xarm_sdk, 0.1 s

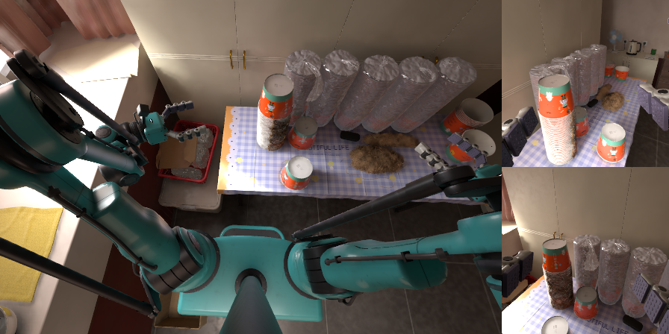R 334 -449 670, 89 42 -20, 38 -90 -20, 116. L 439 179 590, 46 -88 -15, -85 -48 22, 116. Camera 32 2 1152, 40 2 -92, 4 -100 0
right.set_servo_cartesian([334.0, -448.9, 669.8, -134.2, -73.4, -21.6])
right.set_gripper_position(850)
left.set_servo_cartesian([439.2, 179.3, 589.5, 123.3, -74.7, -4.7])
left.set_gripper_position(850)

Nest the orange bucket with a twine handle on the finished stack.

right.set_servo_cartesian([334.3, -449.0, 667.6, -134.1, -73.5, -21.7])
left.set_servo_cartesian([439.4, 179.5, 587.5, 123.2, -74.7, -4.6])
